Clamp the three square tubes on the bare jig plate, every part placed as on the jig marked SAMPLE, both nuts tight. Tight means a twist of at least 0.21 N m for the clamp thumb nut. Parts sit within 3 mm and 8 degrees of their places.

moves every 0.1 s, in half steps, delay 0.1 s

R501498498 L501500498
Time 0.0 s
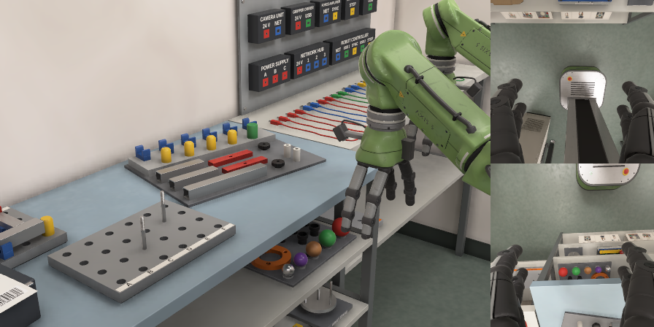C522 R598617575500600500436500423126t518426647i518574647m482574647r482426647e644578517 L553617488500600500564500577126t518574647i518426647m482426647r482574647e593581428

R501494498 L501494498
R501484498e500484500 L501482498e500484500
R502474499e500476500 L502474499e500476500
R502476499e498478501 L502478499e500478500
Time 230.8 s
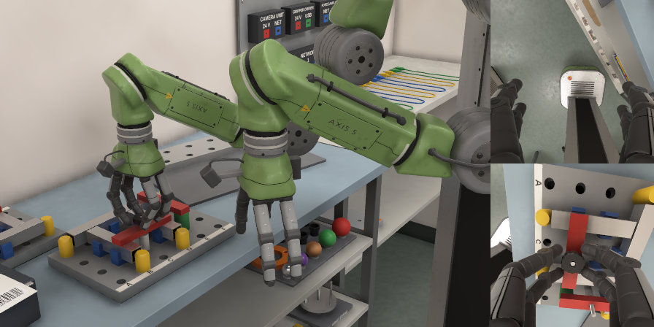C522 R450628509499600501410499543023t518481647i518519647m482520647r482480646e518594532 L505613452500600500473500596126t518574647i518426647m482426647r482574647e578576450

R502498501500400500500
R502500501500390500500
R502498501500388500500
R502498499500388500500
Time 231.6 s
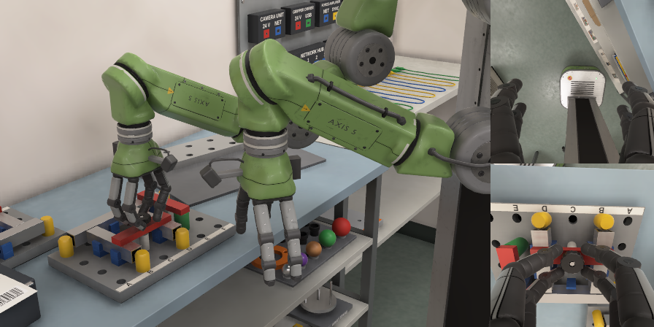C522 R450628509499600500460499408023t518481647i518519647m482520647r482481647e520590533 L505613452500600500473500596126t518574647i518426647m482426647r482574647e578576450

R502500501500388500500
R502498499500388500500
R502498499500390500500
R502498499500390500500
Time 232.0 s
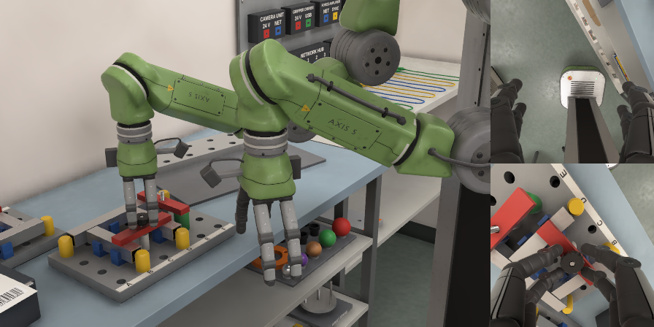C522 R450628509500600499541499409023t518481647i518519647m482520647r482481647e520587534 L505613452500600500473500596126t518574647i518426647m482426647r482574647e578576450

R502500501500388500500
R502500501498388501500
R502498501500388500500
R502498499500390500500
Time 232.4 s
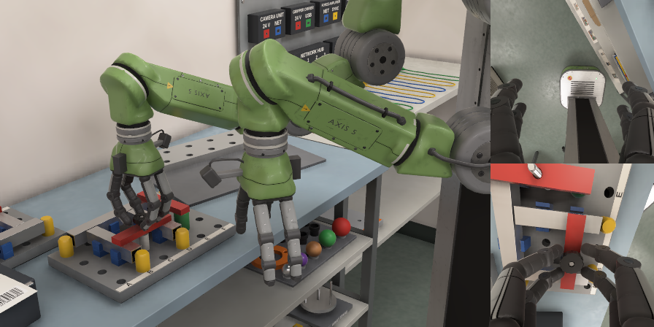C522 R450628509501600500595499469023t518481647i518519647m482520647r482481647e520584534 L505613452500600500473500596126t518574647i518426647m482426647r482574647e578576450

R502498499500390500500
R500498500498388501500
R502498501498388501500
R502498501501388502500
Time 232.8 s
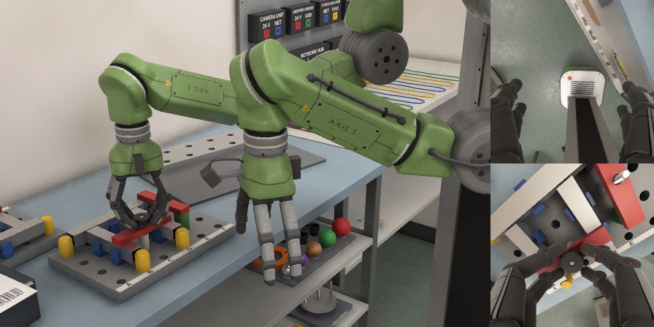C522 R450629509501600500587499549023t518481647i518519647m482520647r482481647e521580534 L505613452500600500473500596126t518574647i518426647m482426647r482574647e578576450

R502498499501390502500
R502500499500388500500
R502498501498388501500
R502498501498388501500
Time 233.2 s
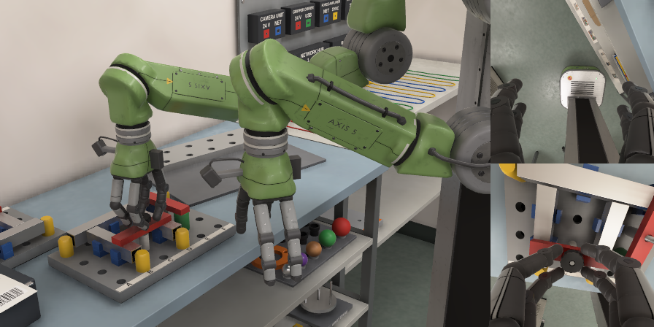C522 R450629509501600501522499597023t518481647i518519647m482520647r482481647e522577534 L505613452500600500473500596126t518574647i518426647m482426647r482574647e578576450

R502498501500390500500
R502498499500390500500
R502498499500414500500
R502498499500458500500
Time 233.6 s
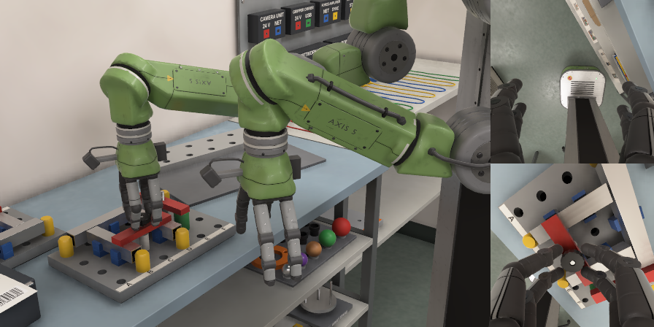C522 R450628509500600501449499586023t518481647i518519647m482520647r482481647e522574534 L505613452500600500473500596126t518574647i518426647m482426647r482574647e578576450

hold
hold
R501498502498500501500
hold
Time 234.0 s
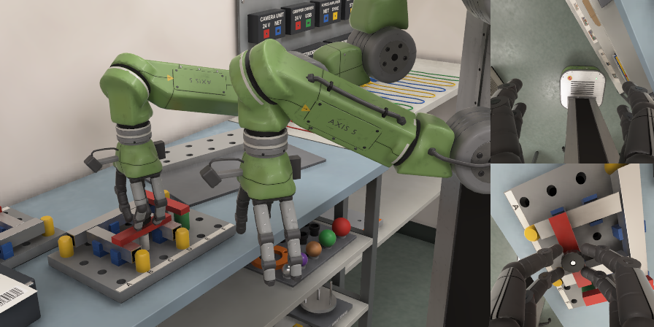C522 R450628509500600501445500584023t518481647i518519647m482520647r482481647e522573534 L505613452500600500473500596126t518574647i518426647m482426647r482574647e578576450

hold
Rt500505500i500495500m500494499r500505500
hold
Rt500505500i500495500m500494500r500505500
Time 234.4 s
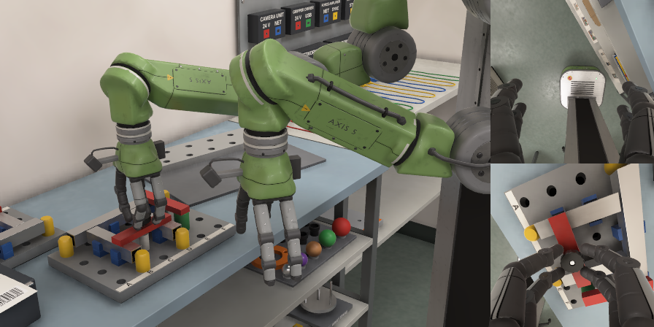C522 R450628509500600500445500584016t518484647i518516647m482516647r482484647e522573534 L505613452500600500473500596126t518574647i518426647m482426647r482574647e578576450

Rt500503499i500495498m500495498r500505498
Rt500512495i500482492m500482492r500518492
Rt500514493i500479490m500480490r500520490
R502498499501526502500t500515493i500479490m500480490r500519491
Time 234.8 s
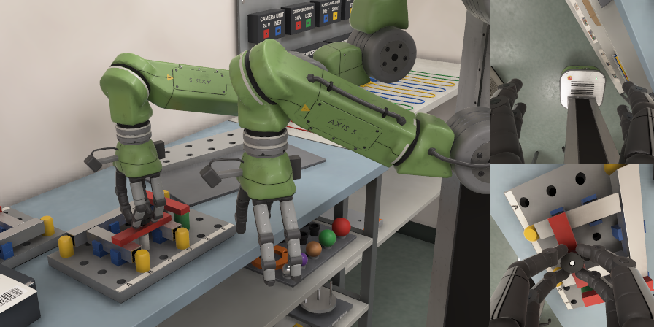C522 R450629509500600500445500584006t518489645i518511645m482509644r482491644e522574534 L505613452500600500473500596126t518574647i518426647m482426647r482574647e578576450

R502498499501574502500i500480491
R502496499500608500500t500512495i500482492m500483492r500516493
R502496499500618500500t500513494i500481490m500482491r500517492
R502498499502618499500t499514493i500479489m500480490r500518491
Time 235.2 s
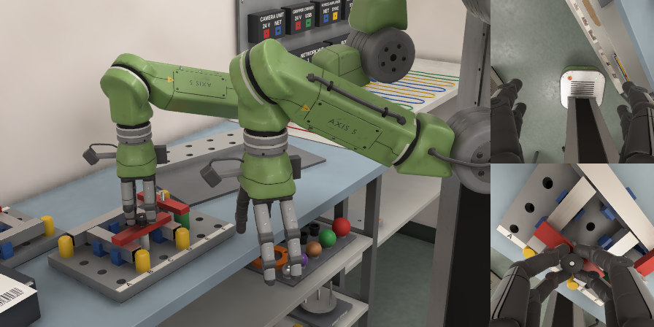C522 R450629509500600500511500599004t519490645i518510645m482508644r482491644e522577534 L505613452500600500473500596126t518574647i518426647m482426647r482574647e578576450

R502498499500618500500r500519491
R502496499500620500500t499512495i500481491m500483492r500516493
R502496499500620500500t499510495i500483492m500485493r500514494
R502498499500620500500t499509496i500485493m500487494r500512494
